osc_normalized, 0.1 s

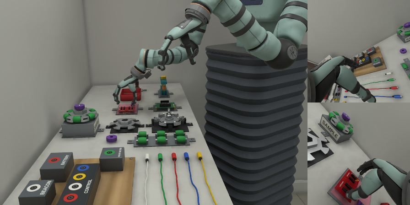R 454 -257 51, 0 0 -100, 87 -50 0, 57, tips 12 4 104, 18 74 105, 3 74 105. L 520 213 281, 0 0 -100, -100 0 0, 81, tips 13 10 103, 18 -89 104, 3 -90 105. Base. Camera 955 832 409, -48 -83 -29, -86 51 -3

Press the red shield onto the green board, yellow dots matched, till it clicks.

[0.000, 0.000, 0.000, 0.000, 0.000, 0.000, -0.42, 0.000, 0.000, 0.000, 0.000, 0.000, 0.000, 0.000, 0.000, 0.000, 0.000, 0.000, 0.000, 0.000, 0.000, 0.000, -1.00, 0.000, 0.000, 0.000, 0.000, 0.000, 0.000, 0.000, 0.000, 0.000, 0.000, 0.000, 0.000]
